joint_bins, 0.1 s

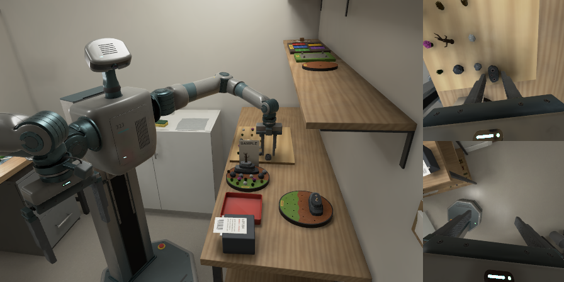R joints -9 120 20 118 -60 84 -147, 433 -443 322, 0 0 -100, 0 -100 0, 128. L joints 91 85 -103 105 87 -78 134, 464 575 46, 0 0 -100, 92 40 0, 45. Torso joints 717. Base. Camera 975 -660 780, -52 73 -44, 83 55 -6

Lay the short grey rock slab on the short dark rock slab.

128 128 128 128 128 128 128 255 127 128 128 128 127 130 128 89 128 128 128 128
